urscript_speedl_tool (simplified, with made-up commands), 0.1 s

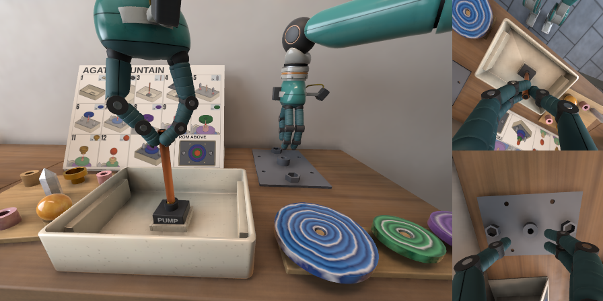R 160 135 446, 0 100 1, -6 1 -100, 54, tips 0 -36 145, 12 35 146, -12 35 146. L -84 58 217, 0 100 1, -86 0 -51, 1, tips 0 10 146, 12 -3 144, -12 -13 148. Base. Head -9 21. Camera 210, 0 35 94, 100 0 0

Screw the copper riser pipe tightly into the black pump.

right: speedl(in_tool([0.000, 0.000, 0.000, 0.00, 0.00, 0.00]), a=5)
right: rq_move(146)
right: set_thumb([0.000, 0.000, 0.000])
right: set_index([0.000, 0.000, 0.000])
right: set_middle([0.000, 0.000, 0.000])
left: speedl(in_tool([0.000, 0.000, 0.000, 0.00, 0.00, 0.00]), a=5)
left: rq_move(243)
left: set_thumb([0.000, 0.016, 0.001])
left: set_index([0.000, -0.010, 0.000])
left: set_middle([0.000, -0.016, 0.001])
set_base([0.000, 0.000, 0.00])
set_head([0.00, 0.00])
